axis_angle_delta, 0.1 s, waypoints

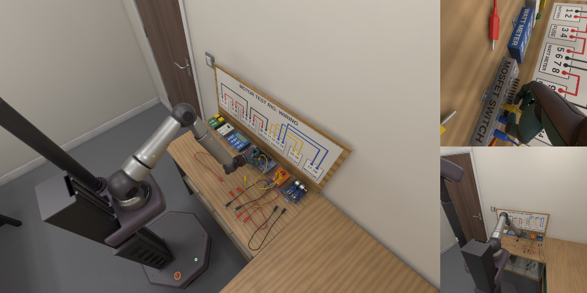R 692 -127 878, 66 -55 -51, 62 79 -5, 9, tips 17 30 106, 18 64 108, 6 44 74, -9 40 66, -21 39 60. Base. Camera 174 -523 1862, 33 50 -80, 78 -62 -7

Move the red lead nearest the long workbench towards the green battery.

position: -6.0 -0.2 1.8; rotation: 0.37 0.32 -0.87 15.4; thumb: 0.0 0.0 0.0; index: -0.1 0.0 0.0; middle: 0.0 0.0 -0.1; ring: 0.0 0.0 -0.1; little: 0.0 0.0 0.0
base: 0.0 0.0 0.0
